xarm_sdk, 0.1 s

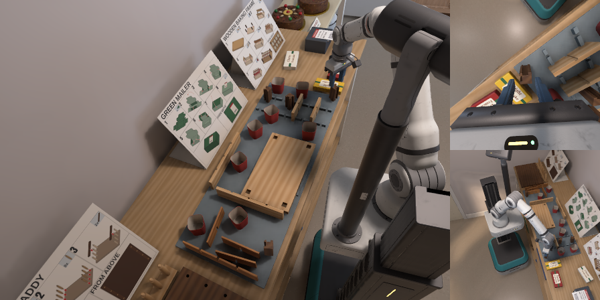R 557 252 116, 0 0 -100, -76 65 0, 40. Base. Camera -515 263 1033, 54 30 -79, 30 -94 -15
arm.set_servo_cartesian([556.8, 251.8, 116.4, -179.7, 0.1, -130.9])
arm.set_gripper_position(313)
base.move(0.0, 0.0, 0.0)

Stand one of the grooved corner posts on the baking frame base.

arm.set_servo_cartesian([556.5, 252.1, 105.2, -180.0, 0.0, -130.9])
